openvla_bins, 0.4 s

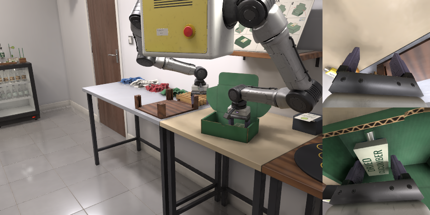R 384 91 1364, 12 91 39, -80 -14 58, 68. L 233 -34 1652, 4 96 29, -97 -3 25, 78. Base. Camera 540, -4 -96 -29

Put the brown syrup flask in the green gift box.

131 83 109 128 128 128 185 128 128 128 128 128 128 210 128 128 128
